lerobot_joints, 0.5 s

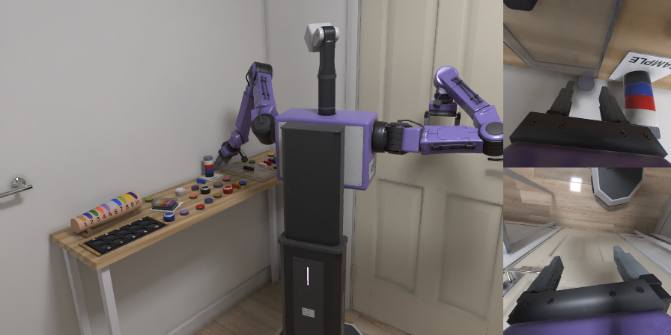R joints 78 95 135 129 -5 -151 101, 322 -368 279, 0 0 -100, 0 100 0, 94. L joints 137 18 -39 118 20 24 2, 366 631 51, 22 64 -73, -94 33 0, 48. Torso joints 755. Base. Camera -1475 -447 756, 85 42 -33, 43 -90 -5
{"right_j1.pos": 77.6, "right_j2.pos": 95.1, "right_j3.pos": 134.7, "right_j4.pos": 128.9, "right_j5.pos": -5.1, "right_j6.pos": -150.7, "right_j7.pos": 101.5, "right_grip.pos": 100, "left_j1.pos": 137.3, "left_j2.pos": 17.8, "left_j3.pos": -39.1, "left_j4.pos": 118.5, "left_j5.pos": 19.6, "left_j6.pos": 23.7, "left_j7.pos": 2.4, "left_grip.pos": 51, "t1.pos": 755.0, "forward.pos": 0.0, "left.pos": 0.0, "turn_left.pos": 0.0}

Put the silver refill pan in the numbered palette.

{"right_j1.pos": 77.7, "right_j2.pos": 95.3, "right_j3.pos": 134.6, "right_j4.pos": 128.9, "right_j5.pos": -5.2, "right_j6.pos": -150.5, "right_j7.pos": 101.1, "right_grip.pos": 100, "left_j1.pos": 132.8, "left_j2.pos": 22.7, "left_j3.pos": -37.8, "left_j4.pos": 112.2, "left_j5.pos": 18.0, "left_j6.pos": 24.0, "left_j7.pos": 2.2, "left_grip.pos": 51, "t1.pos": 755.0, "forward.pos": 0.0, "left.pos": 0.0, "turn_left.pos": 0.0}
